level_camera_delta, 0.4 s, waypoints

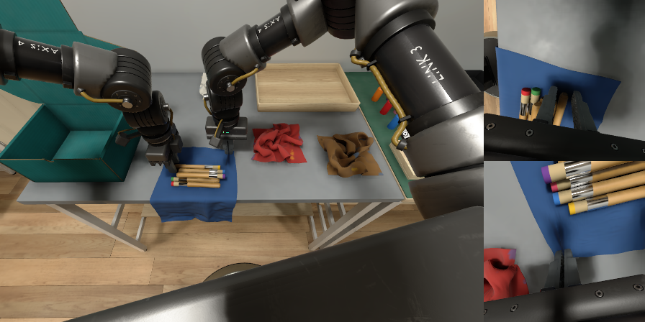R -41 501 394, 0 100 0, -100 0 3, 3. L -202 495 334, 0 100 0, 3 0 100, 25. Base. Head -14 55. Camera 515, 0 82 57, 100 0 0

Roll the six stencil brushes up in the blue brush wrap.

R500502500500500500503 L500503500500500500500
